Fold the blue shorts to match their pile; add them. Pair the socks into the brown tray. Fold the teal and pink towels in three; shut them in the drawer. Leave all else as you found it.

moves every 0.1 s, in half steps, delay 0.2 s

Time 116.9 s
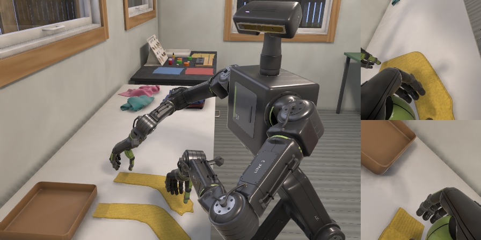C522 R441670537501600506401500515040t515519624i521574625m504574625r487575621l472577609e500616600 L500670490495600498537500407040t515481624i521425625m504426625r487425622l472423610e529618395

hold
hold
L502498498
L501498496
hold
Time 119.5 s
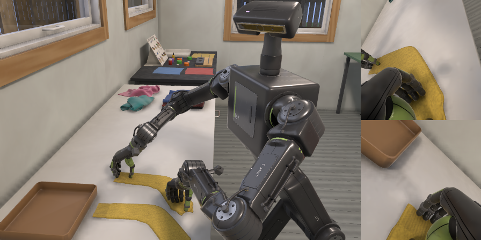C522 R441679536500600505401500515040t515519624i521574625m504574625r487575621l472577609e501620598 L500679490495600498537500407039t515481624i521426625m504426625r487425622l472423610e531622396

L502498498
R502498500
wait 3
R502500498 L502502498
R502502498 L502504498
R502504500 L502506498
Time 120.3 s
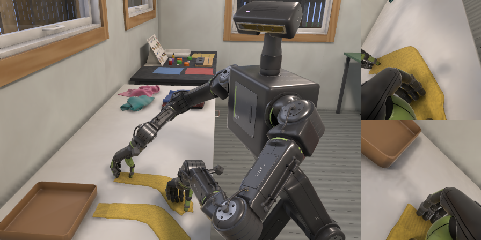C522 R441679536500600505401500515040t515519624i521574625m504574625r487575621l472577609e501620598 L501679490496600498537500407040t515481624i521426626m504426625r487425622l472423610e531622396

R502504500
R502504500 L503506497
R502506500 Li500499500
L502506498
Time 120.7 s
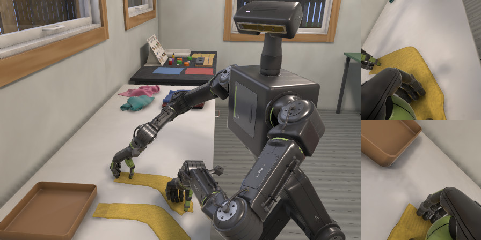C522 R441680536500600505401499515040t515519624i521574625m504574625r487575621l472577609e501620598 L500679490495600498537500407040t515481624i521426625m504426625r487425622l472423610e531622395

Ri501501500
Rt501501500 Lm500499500
hold
Rm500501500
hold
Rt501504500i500498501m500497500r500497500l500496500 Lt500497500i500503500m500503500r500503500l500502500
R504506499t501505500i500496500m500495500r500495500l500495500 Lt500495500i500504500m500504500r500505500l500504500
R506504499i500495500m500495500l500495500 L502506500i500504500m500504500r500505500
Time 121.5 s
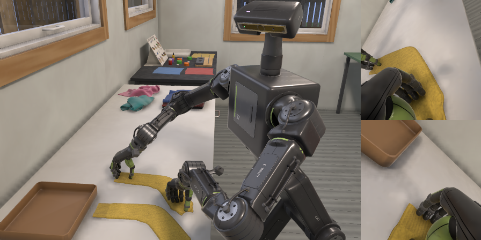C522 R441680536500600505401500515040t514519624i521574625m504574625r487574621l472577609e501621598 L501679490495600499537500407040t515481624i521426625m504426625r487425622l472423610e532622395

R508506500t500504500i500494500m500495500r500495500l500495500 L500506502t500496500i500504500m500504500r500505500l500504500
R508506500t500504500i500495500m500495500r500495500l500495500 Lt500496500i500504500m500504500r500505500l500505500
R508504500t500504500i500495500m500495500r500495500l500495500 L502506500i500504500m500504500r500505500l500505500
R508504500t500505500i500495500m500495500r500495500l500495500 L502506500t500496500i500504500m500504500r500505500l501506500
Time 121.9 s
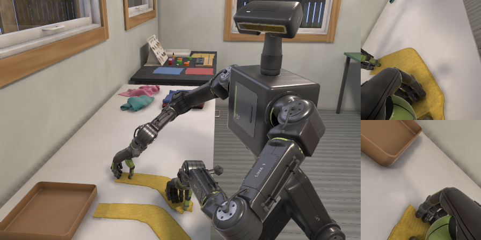C522 R441680536500600505401499515030t515523624i521568626m504568625r487568621l472570609e501621598 L500679490495600499537501407030t515476624i521430625m504431625r487432622l472428610e531622396

R508506500t501505500i500495500m500495500r500495500l500495500 L500506502t500496500i500504500m500504500r500505500l501506500
R508506500t500505500i500495500m500495500r500495500l500495500 Lt500496500i500504500m500504500r500505500l500506500
R508504500t501505500i500495500m500495500r500495500l501495500 L502506500t500496500i500498500m500504500r500505500l500506500
R508506500t501505500i500495500m500495500r500495500l501494500 L502506500t500496500m500504500r500505500l500506500
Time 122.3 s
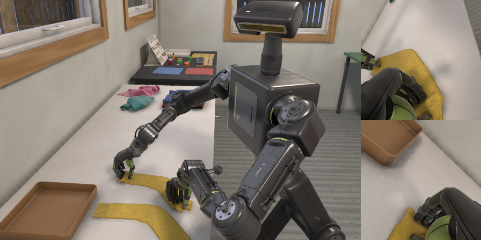C522 R442680536500600505401499515019t514527624i521562625m504562625r487562621l472563609e502621598 L500679491495600499537500407021t515471624i521434625m504436625r487438622l473436610e531622397

Rt500506500i500495500m500495500r500495500l500495500 L500506502t500496500m500504500r500505500l500506500
R508504500t500506500i500495500m500495500r500495500l500495500 Lt500495500m500504500r500505500l500506499
R508506500t500506500i500495500m500495500r500495500l500495500 L500504502t500495500i500497501m500504500r500505500l500506499
R506506501t501506500i500494500m500494500r500495500l500495500 L501504504t500495500m500504500r500505500l500506500
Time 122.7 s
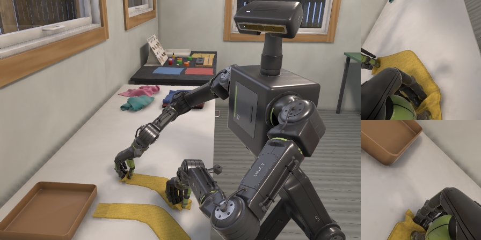C522 R443680535500600505401499515008t514533625i521556626m504555626r487555622l472557609e502621598 L500679492495600498537500407015t515467624i521434624m504440625r487445622l472444610e530623397

R506506501t501507499i500494499m500494499r500495500l500495500 Lt500495500m500505500r500505500
Rt501508499i500494498m500494499r500495500 L502506500t500495500m500505500r500505500
R506506501t502515495i499492497m500495497 Lt500495500m500505500
R506504501t503529488i498485493m501492495 Lt500494500m500505500
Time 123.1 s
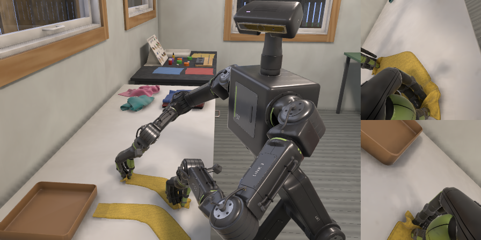C522 R443680535500600505401499515001t515535625i521551626m504551626r487549622l472550610e502621598 L499679492495600498537500407007t515461625i520434624m504445625r487451622l472450610e530623398

Rt505540479i497478489m502488493 Lt500494500m500501500
L502506498t500494499m500501499r500498500
Lt502486494i500505499m500505498r500493500l500494500
R502506500 Lt503472488i500514497m501511496r500495500l500495500
